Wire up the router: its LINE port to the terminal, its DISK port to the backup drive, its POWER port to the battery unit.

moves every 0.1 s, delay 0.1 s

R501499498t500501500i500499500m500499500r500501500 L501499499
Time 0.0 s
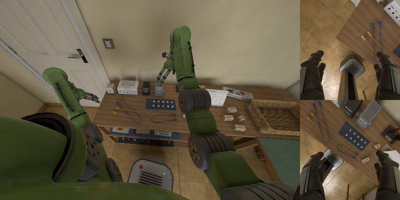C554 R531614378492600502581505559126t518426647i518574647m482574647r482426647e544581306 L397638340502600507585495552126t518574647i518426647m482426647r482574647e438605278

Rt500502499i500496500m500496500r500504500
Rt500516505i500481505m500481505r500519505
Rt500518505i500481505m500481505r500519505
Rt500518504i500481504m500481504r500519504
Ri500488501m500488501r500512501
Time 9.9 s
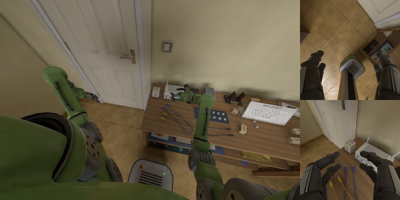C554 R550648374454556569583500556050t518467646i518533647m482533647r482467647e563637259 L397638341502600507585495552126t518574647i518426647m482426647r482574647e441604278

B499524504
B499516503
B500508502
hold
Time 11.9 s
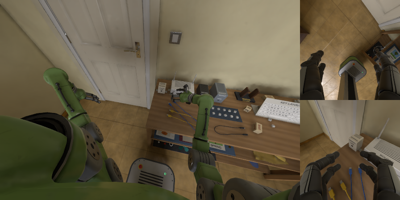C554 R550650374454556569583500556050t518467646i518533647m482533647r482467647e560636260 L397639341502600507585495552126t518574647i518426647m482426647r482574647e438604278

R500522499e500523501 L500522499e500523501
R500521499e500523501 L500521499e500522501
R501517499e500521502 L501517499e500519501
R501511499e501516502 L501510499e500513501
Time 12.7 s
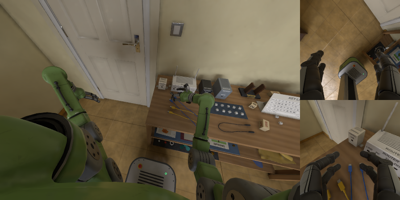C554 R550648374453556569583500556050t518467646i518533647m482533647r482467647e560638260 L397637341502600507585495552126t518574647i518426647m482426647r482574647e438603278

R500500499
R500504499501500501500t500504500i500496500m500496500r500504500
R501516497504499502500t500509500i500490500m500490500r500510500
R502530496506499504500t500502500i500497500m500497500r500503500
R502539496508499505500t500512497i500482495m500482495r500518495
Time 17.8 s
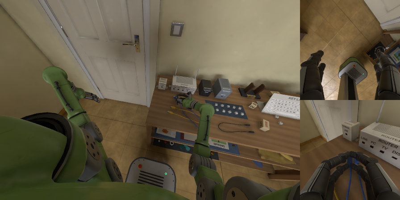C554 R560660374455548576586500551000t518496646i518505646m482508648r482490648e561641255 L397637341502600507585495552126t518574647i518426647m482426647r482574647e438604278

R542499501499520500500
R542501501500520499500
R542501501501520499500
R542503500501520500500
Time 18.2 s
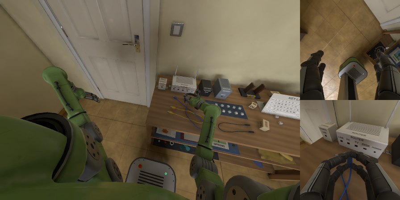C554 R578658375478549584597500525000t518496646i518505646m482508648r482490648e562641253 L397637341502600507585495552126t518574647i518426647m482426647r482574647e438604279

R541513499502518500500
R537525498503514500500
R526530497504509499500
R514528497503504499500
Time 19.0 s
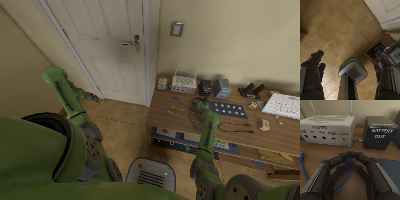C554 R599671375502544590600500498000t518496646i518505646m482508648r482490648e562643250 L397637341502600507585495552126t518574647i518426647m482426647r482574647e438604279

Rt500530478i500456462m500452459r500548460
Rt500518487i500469477m500465474r500536475
Rt500493498i500500495m500496493r500505493
R500499500t500476501i500524500m500521498r500481498
Rt500475502i500528502m500525499r500476499
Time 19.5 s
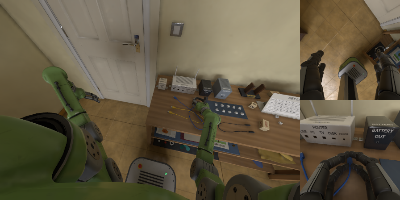C554 R599671375502544590600500498000t518492644i518504644m482509646r482490646e563643250 L397637341502600507585495552126t518574647i518426647m482426647r482574647e438604279

Ri500525503m500526501r500475501
Rm500512501r500488501
Rm500503500r500497500
R500498498
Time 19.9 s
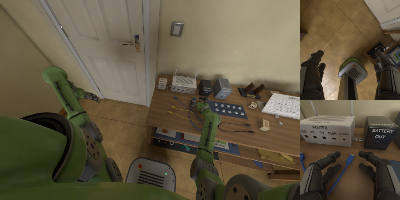C554 R599671375502544590600500498045t518469647i518530647m482533646r482467646e563643250 L397637341502600507585495552126t518574647i518426647m482426647r482574647e438604279

R497488497499499500500r500502500
R492477495498496500500
R484470491497491500500
R477470487496487500500
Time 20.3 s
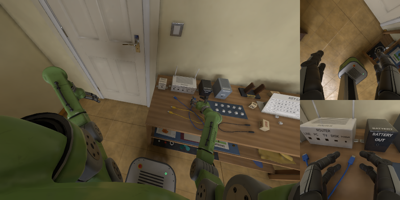C554 R597667374500545589600500500047t518468647i518532647m482532646r482468646e562643250 L397637341502600507585495552126t518574647i518426647m482426647r482574647e438604278

R472478484496484500500
R470488484497482500500
R469495484498481500500
R469498484498481500500
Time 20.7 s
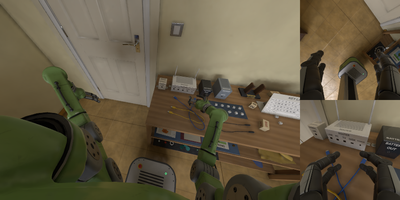C554 R584657367479550584597500524047t518468647i518532647m482532646r482469646e562642248 L397637341502600507585495552126t518574647i518426647m482426647r482574647e438604279

R469499484499481500500
R469499484499481500500
R469499484498481500500
R469498484498480500500
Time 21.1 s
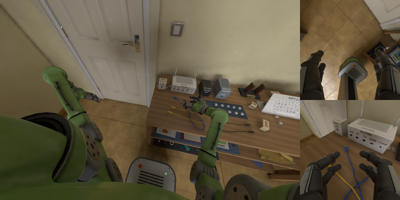C554 R572657361461552576589500546047t518468647i518532647m482532646r482469646e561641247 L397637341502600507585495552126t518574647i518426647m482426647r482574647e438604279

R468499484499480500500
R468499484499481499500
R468499484499481499500
R470498484499481499500e501500507
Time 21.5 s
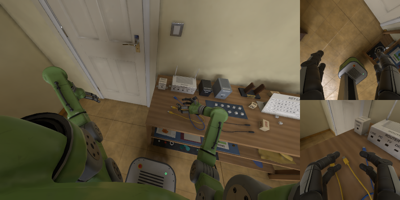C554 R558657354443554562574499568047t518468647i518532647m482532646r482469646e561641248 L397637341502600507585495552126t518574647i518426647m482426647r482574647e438604279

R473499486499483500500e501500507
R478499489499486500500e500499507
R487499493499491500500e500498505
Re501499502
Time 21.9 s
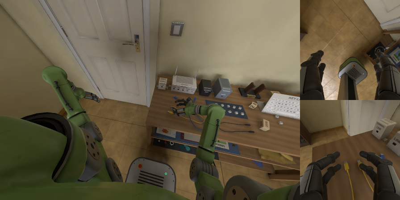C554 R547656348431556547556499583047t518468647i518532647m482532646r482469646e561640250 L397637341502600507585495552126t518574647i518426647m482426647r482574647e438603279

hold
R500499499
R500501499t500503500i500497500m500498500r500502500
R502510498501500503500t500506500i500492500m500492500r500508500
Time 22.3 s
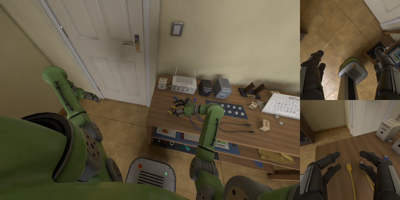C554 R546656348430556544553500585047t518468647i518532647m482532646r482469646e561640251 L397637341502600507585495552126t518574647i518426647m482426647r482574647e438603279

R503520497503500505500i500490500m500489500r500510500
R504526496504500505500t500506500i500495500m500494500r500504500
R503526496503500504500t500506500i500495500m500496500r500504500
R501520498t500505499i500494499m500495499r500506499
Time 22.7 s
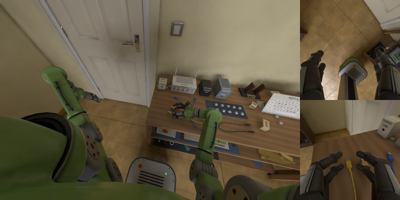C554 R547665347426550546553500585032t518475647i518524647m482524646r482476646e561641249 L397637341502600507585495552126t518574647i518426647m482426647r482574647e438603279

R500513500t500514495i500479493m500480493r500521493
R499509500t500502500i500498500m500498500r500502500
R499508500t500498501i500505502m500503502r500496502
R499505499
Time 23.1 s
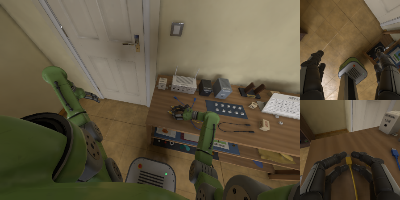C554 R546670347426549546553500585013t518484645i518513644m482514644r482487644e560642248 L397637341502600507585495552126t518574647i518426647m482426647r482574647e438603279

hold
Ri500502500m500503501r500496501
Rt500499500m500504501r500496501
Rr500496501
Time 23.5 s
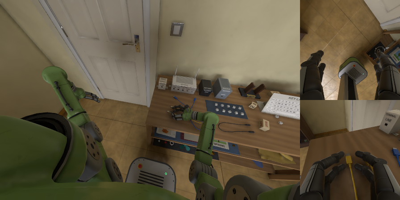C554 R546671347426549546553500585026t518479646i518521647m482519646r482481646e560643248 L397637341502600507585495552126t518574647i518426647m482426647r482574647e438603279

Rt500502500i500497500m500500501r500500501
Rt500505500i500495500m500496500r500504500
Ri500495500
Rt500505500i500495500m500495500r500505500
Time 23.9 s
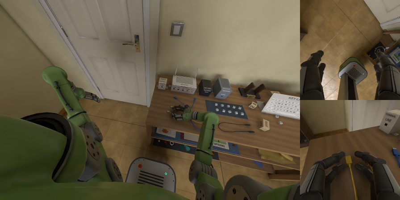C554 R546671347426549546553500585019t518483646i518517647m482518647r482482647e560643248 L397637341502600507585495552126t518574647i518426647m482426647r482574647e438603279

Rt500505500i500495500m500495500r500505500
Ri500495500m500495500r500505500
Rt500505500i500495500m500494500r500506500
Rt500504500i500495500m500494500r500506500
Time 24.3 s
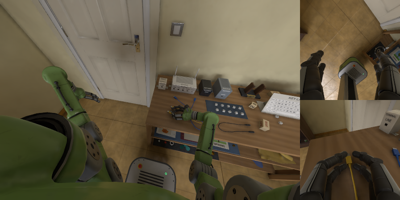C554 R546671347426549546553500585008t518488646i518512647m482513647r482486647e560643248 L397637341502600507585495552126t518574647i518426647m482426647r482574647e438603279

Rt500505501i500495500m500494500r500506500
Rt500505500i500494500m500494500r500507499
Rt500505500i500495500m500494500r500508499
Rt500502499i500498499m500497499r500506498
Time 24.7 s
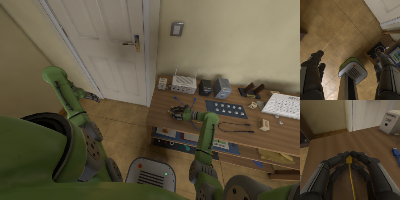C554 R546671347426549546553500585000t518493647i518507647m482508647r482488648e560643248 L397637341502600507585495552126t518574647i518426647m482426647r482574647e438603279

Rt500509496i500487494m500486494r500515494
Rt500521488i500471482m500470482r500531482
Rt500531479i500458468m500457467r500545467
Rt500533476i500455462m500454460r500548460
Rm500454461
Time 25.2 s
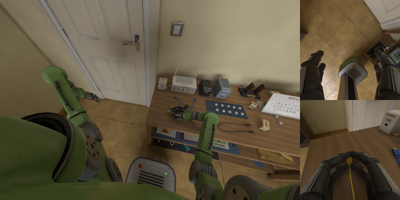C554 R546671347426549546553500585000t518496646i518506646m482507647r482489648e560643248 L397637341502600507585495552126t518574647i518426647m482426647r482574647e438603279

Ri500456463
hold
hold
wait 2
R500487500499500499500
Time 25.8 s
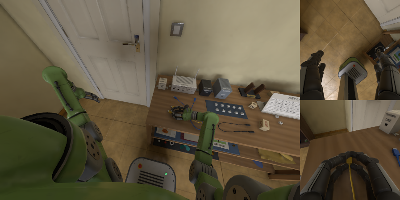C554 R546671347426549546553500585000t518497646i518506646m482507647r482489648e560643248 L397637341502600507585495552126t518574647i518426647m482426647r482574647e438603279

R499473501498501497500
R496460507498504496500
R492458514497508495500
R489469523497513496500
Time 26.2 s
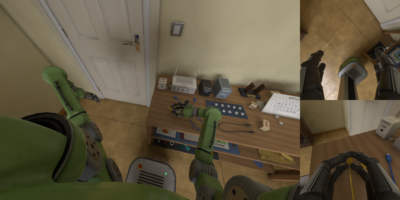C554 R545659349430553548557500582000t518497646i518506646m482507647r482489648e560641249 L397637341502600507585495552126t518574647i518426647m482426647r482574647e438603279

R486484529498517498500
R485495532499519499500
R485499533500520499500
R485501532500520499500
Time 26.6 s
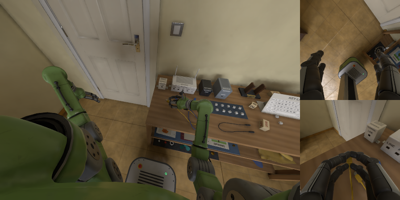C554 R539653362445558561575501567000t518497645i518506646m482507647r482489648e558639252 L397637341502600507585495552126t518574647i518426647m482426647r482574647e438603279

R486502532499520499500
R485502532499520499500
R485501533500519499500
R485501532500519499500
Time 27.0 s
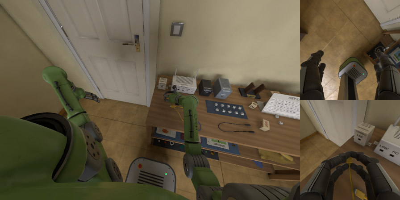C554 R533654377465559572590501543000t518497645i518506646m482507647r482489648e554639257 L397637341502600507585495552126t518574647i518426647m482426647r482574647e438603279

R486502532499520499500
R486502531499520499500
R486503529500520500500
R489507522502519500500
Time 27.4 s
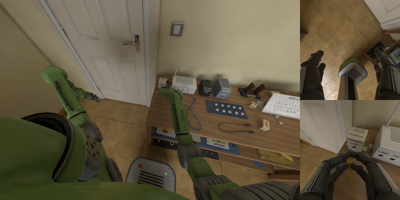C554 R527655392489561579599501513000t518497645i518506646m482507647r482489648e546634269 L397637341502600507585495552126t518574647i518426647m482426647r482574647e438603278

R492510514505519500500
R495514504508518499500
R497517499509516499500 L501499498
R500516501508513499500
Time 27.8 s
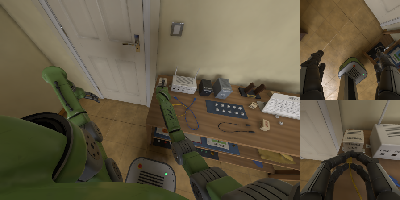C554 R525660396510553584599500488000t518497645i518506646m482507647r482489648e541634270 L397637341502600507585495552126t518574647i518426647m482426647r482574647e438603278

R502512505506509499500
R502507504503505499500
R501503501
hold
